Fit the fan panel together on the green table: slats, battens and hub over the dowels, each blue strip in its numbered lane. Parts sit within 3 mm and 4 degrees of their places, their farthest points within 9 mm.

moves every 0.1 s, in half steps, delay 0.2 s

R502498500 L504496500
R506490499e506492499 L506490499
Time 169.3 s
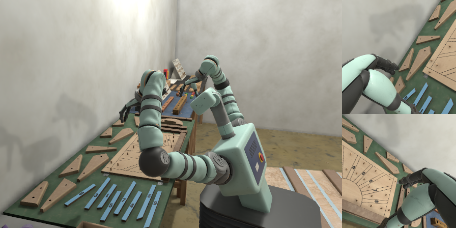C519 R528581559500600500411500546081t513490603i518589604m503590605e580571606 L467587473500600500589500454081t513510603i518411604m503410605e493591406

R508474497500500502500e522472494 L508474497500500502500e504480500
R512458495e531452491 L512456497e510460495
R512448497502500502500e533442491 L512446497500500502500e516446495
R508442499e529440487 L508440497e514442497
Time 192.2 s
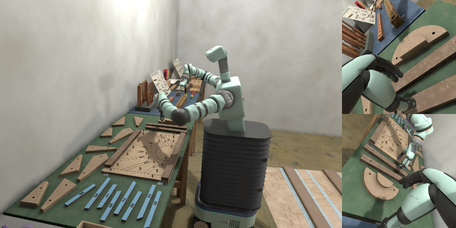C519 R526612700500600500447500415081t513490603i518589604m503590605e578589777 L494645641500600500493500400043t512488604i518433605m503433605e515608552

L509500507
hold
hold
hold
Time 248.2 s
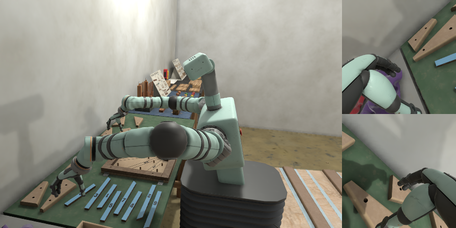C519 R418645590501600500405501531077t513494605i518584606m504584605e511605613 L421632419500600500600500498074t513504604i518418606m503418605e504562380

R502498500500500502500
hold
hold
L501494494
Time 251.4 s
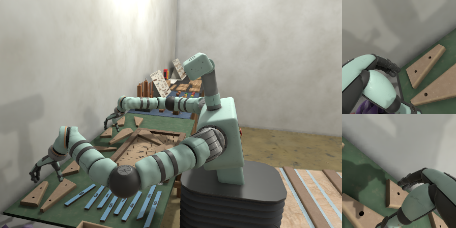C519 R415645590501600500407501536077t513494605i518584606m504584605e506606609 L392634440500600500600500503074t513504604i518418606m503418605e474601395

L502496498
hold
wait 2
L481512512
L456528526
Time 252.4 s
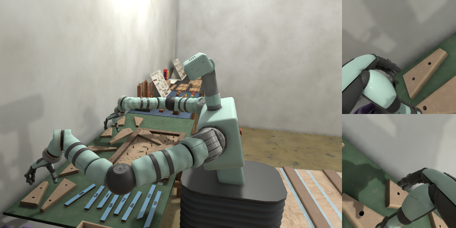C519 R415645590501600500407501536077t513494605i518584606m504584605e506606609 L383640445501600500600499503074t513504604i518418606m503418605e469605404

L485510511
hold
hold
hold
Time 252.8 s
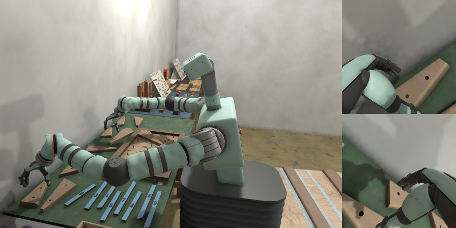C519 R415645590501600500407501536077t513494605i518584606m504584605e506606609 L375646450501600500600499503074t513504604i518418606m503418605e464607415

L496520500t500497501i500501500m500501500
L490542501500500502500t500492501i500504501m500503500
L494542501t500497500i500501500m500501500
L500534500t500494500i500503500m500502500
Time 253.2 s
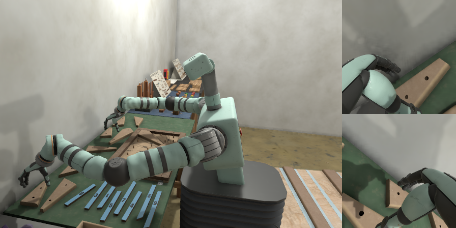C519 R415645590501600500407501536077t513494605i518584606m504584605e506606609 L374648450500600500600500503073t513503605i518418606m503418605e464608416

L504524500t500500499m500505500
L504516500t500494500i500508500m500510500
Lt500496500i500510500m500511500
Lt500496500i500509500m500505500
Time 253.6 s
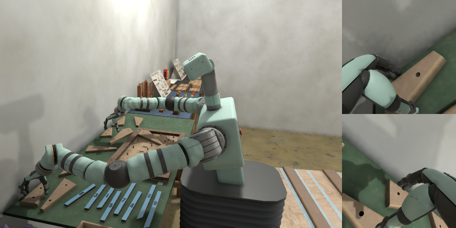C519 R415645590501600500407501536077t513494605i518584606m504584605e506606609 L373657450500600500600500503062t513497605i518422606m503422605e464612419

L504496500t500497500i500503500m500504500
Lt500498500m500501500
Lt500490499i500504499m500504499
Lt500482499i500510499m500506499
Lt501480498i500511499m500508499
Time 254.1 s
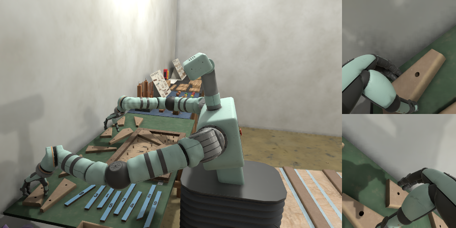C519 R415645590501600500407501536077t513494605i518584606m504584605e506606609 L373658450500600500600500503049t513492605i518431605m503430605e464612419

L504494500t501479497i499513498m501511498
L504482500i499514498
L504468502
L510450505500504500500i500513498
L523436512500514500500
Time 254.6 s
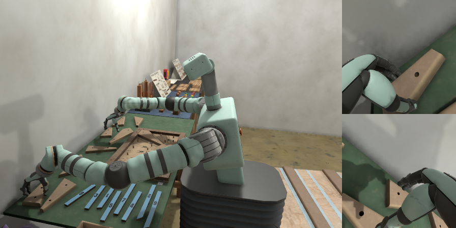C519 R415645590501600500407501536077t513494605i518584606m504584605e506606609 L373657450500600500600500503048t513492605i518432605m504430605e464612418

L547444530500532500500e509484465
L570460546500548500500
L583478553500556498500
L585492557500560498500
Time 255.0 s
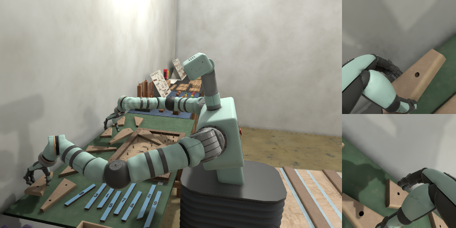C519 R415645590501600500407501536077t513494605i518584606m504584605e506606609 L378646454499600500600501490048t513492605i518433605m504431605e465608412

L586498559500560498500
L586498559500560498500
L588498558502562498500
L588498558502562498500
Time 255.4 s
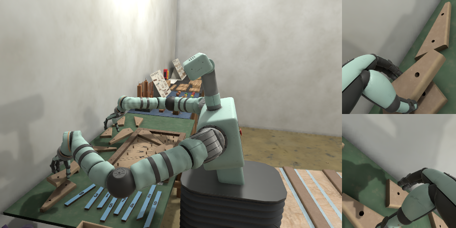C519 R415645590501600500407501536077t513494605i518584606m504584605e506606609 L396644466499600499586500449048t513492605i518433605m504431605e470610404

L588498558502562498500
L588498560500562498500
L586498561500562498500
L586498561500562498500
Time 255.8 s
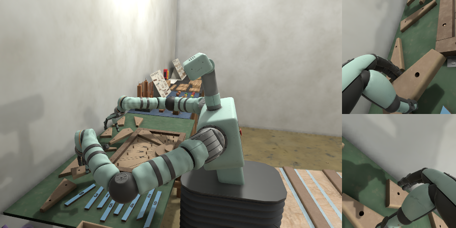C519 R415645590501600500407501536077t513494605i518584606m504584605e506606609 L415644478499600500554500416048t513492605i518433605m504431605e472612402

L588496558500560498500
L588496558502560498500
L588498560502562498500
L586498561500562498500
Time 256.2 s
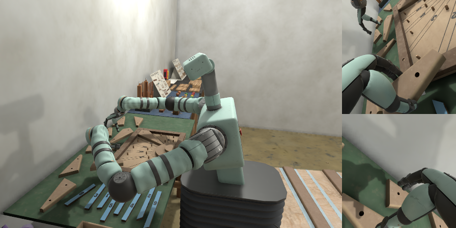C519 R415645590501600500407501536077t513494605i518584606m504584605e506606609 L433644491499600499511499401048t513492605i518433605m504431605e470614406

L586498559500562500500
L588498558500562500500
L588498558500560498500
L588496558500560498500
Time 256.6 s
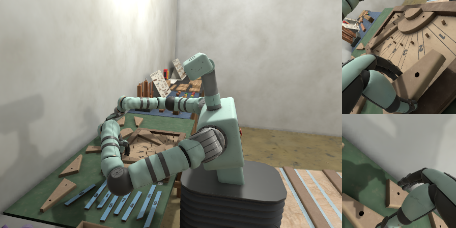C519 R415645590501600500407501536077t513494605i518584606m504584605e506606609 L452644504499600500464499407048t513492605i518433605m504431605e466616417

L585496557500560498500
L585496557500560498500
L585498557500558500500
L583498557502558500500
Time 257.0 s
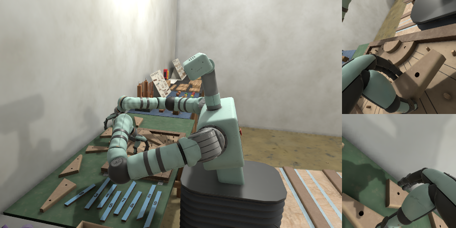C519 R415645590501600500407501536077t513494605i518584606m504584605e506606609 L473644519500600499422499437048t513492605i518433605m504431605e462616440

L583496555502560500500
L583496553500558500500t502478497
L570498546500548500500
L553498533500536500500
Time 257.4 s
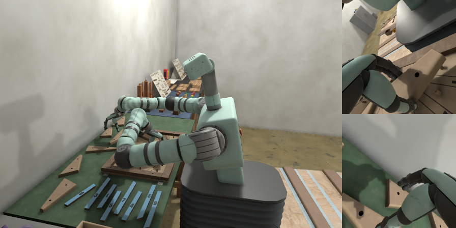C519 R415645590501600500407501536077t513494605i518584606m504584605e506606609 L490644530499600500404499473048t513492605i518433605m504431605e464615456

L529496515502520500500
L510496503502506500500
hold
hold
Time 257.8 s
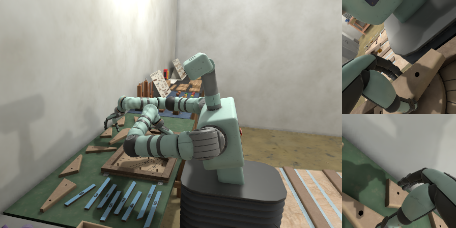C519 R415645590501600500407501536077t513494605i518584606m504584605e506606609 L502644538499600499400499502048t514492605i518433605m504431605e469612471

hold
L502496498
L502496496
hold
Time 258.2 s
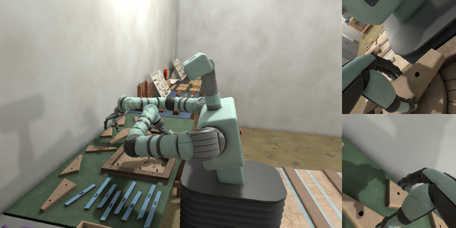C519 R415645590501600500407501536077t513494605i518584606m504584605e506606609 L502644538499600500400499502048t514492605i518433605m504431605e469612471

hold
hold
B500497500
B501487500
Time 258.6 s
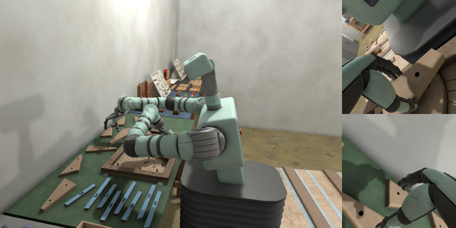C519 R415645590501600500407501536077t513494605i518584606m504584605e506606609 L502644538499600500400499502048t514492605i518433605m504431605e469612471

B501473500
B501461499
B502451499
B502444499
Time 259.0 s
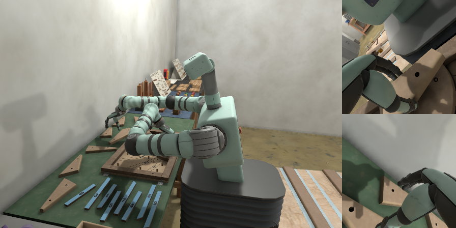C519 R416644597501600500407501536077t513494605i518584606m504584605e507606615 L502644545500600501400500502048t514492605i518433605m504431605e469612477

B502441499
B502441499
B502446499
B502453499
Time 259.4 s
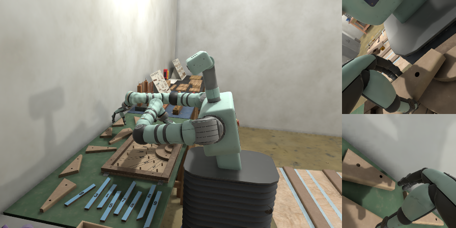C519 R420645624501600500407501536077t513494605i518584606m504584605e511606639 L507644571499600500400499502048t514492605i518433605m504431605e473612501

L499496492 B501463499
B500476499
B500490499
hold
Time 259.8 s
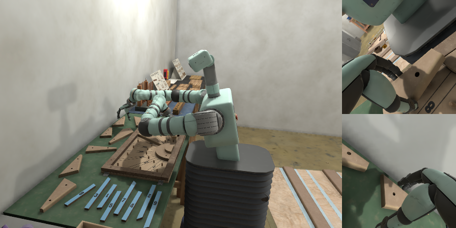C519 R424645643501600499407501537077t513494605i518584606m504584605e515606660 L510645591499600499400499502048t514492605i518433605m504431605e476612522

hold
hold
hold
hold
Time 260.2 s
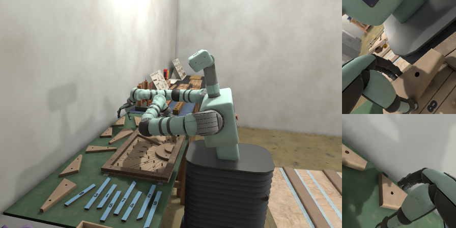C519 R424644643501600500407501537077t513494605i518584606m504584605e515606662 L510644590500600500400500502048t514492605i518433605m504431605e477613524

hold
hold
R502496496 L501516492500502500500
L501532490500504498500t500478497i499511499m499509499
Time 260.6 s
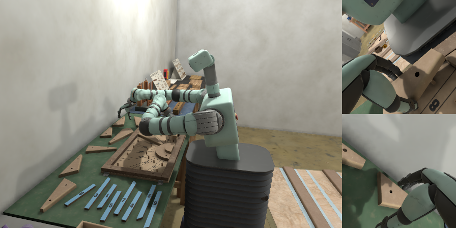C519 R424645644501600500407501537077t513494605i518584606m504584605e516606662 L510644592499600500400499503048t514492605i518433605m504431605e477612525

L501520494
L502504496
L502502498
L502504498
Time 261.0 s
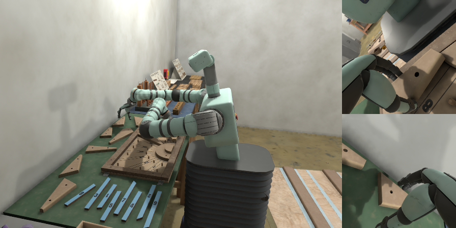C519 R424645644501600500407501537077t513494605i518584606m504584605e516606662 L510649590501600500400501504048t513492605i518433606m503431606e478616524

L502504498
L502506498
L504506498
L504508498
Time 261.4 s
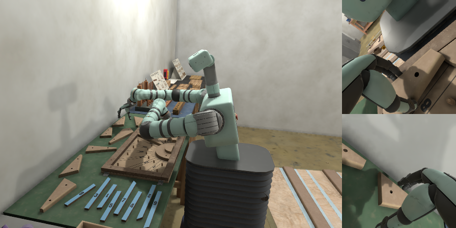C519 R424645644501600500407501537077t513494605i518584606m504584605e516606662 L510651590500600500400500504048t513492605i517433606m503431606e478617524

L504506498
hold
Lt499479497i500511498m501509498
hold
Lt499484498i500508499m501506499
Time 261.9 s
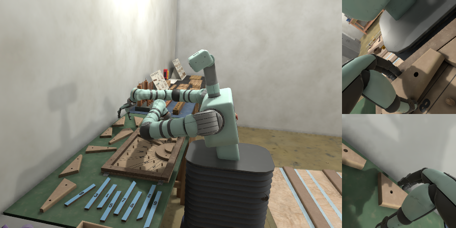C519 R424645644501600500407501537077t513494605i518584606m504584605e516606662 L511652590500600500400500504048t513492605i517433606m503431605e478617524

L502498498t500494500i500502500m500502500
L502496498t500499500i500499500m499499500
L502496498t500501500i500498500m499498500
Lt500501500i500498500m500498500
Lt500502500i500497500m500497500
L502494498t500504500i500494500m500494500
